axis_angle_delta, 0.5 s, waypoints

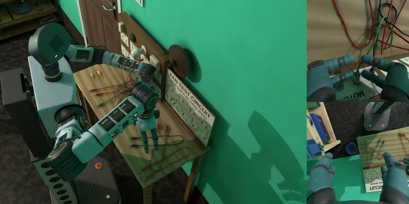R 316 -356 436, 0 0 -100, 0 100 0, 112, tips 19 -66 131, 19 66 131, -19 66 131, -19 -66 131. L 514 198 51, 2 35 -93, -22 91 34, 11, tips 19 14 109, 19 -14 109, -19 -15 109, -19 15 109. Base. Camera 103 -936 1382, 24 59 -77, 93 -36 2

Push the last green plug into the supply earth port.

right position: -0.1 0.0 0.0
left position: -3.1 -1.0 1.6; rotation: -0.18 0.13 0.98 2.3; gripper: 2.5; thumb: 0.0 0.7 0.0; index: 0.0 -0.6 0.0; middle: 0.0 -0.6 0.1; ring: 0.0 0.5 0.1
base: 0.0 0.0 0.0
